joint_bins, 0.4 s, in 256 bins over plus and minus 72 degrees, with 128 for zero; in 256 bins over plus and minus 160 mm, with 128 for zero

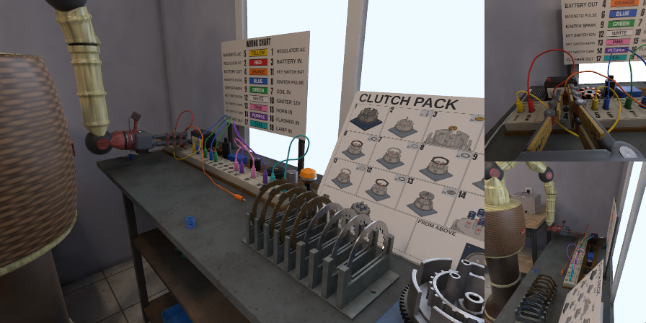R joints -43 55 65 61 -136 84 1, 595 267 79, 99 -2 -12, -2 -100 0, 11. Torso joints 416. Camera 104 -704 330, 59 74 -31, 77 -63 -3

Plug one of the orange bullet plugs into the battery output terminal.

128 131 127 126 128 128 128 0 128
